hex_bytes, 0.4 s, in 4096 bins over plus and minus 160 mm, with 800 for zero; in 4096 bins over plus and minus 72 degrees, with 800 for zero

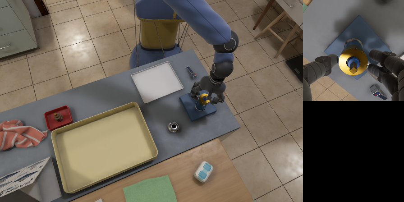R 296 946 463, 0 100 0, -91 1 42, 57, tips 0 -40 176, 15 39 178, -15 39 178. Camera 1872, 3 90 42, 100 -4 0

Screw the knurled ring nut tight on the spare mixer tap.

7FE7F17FA8007FA3059F8800800800800800800800800800
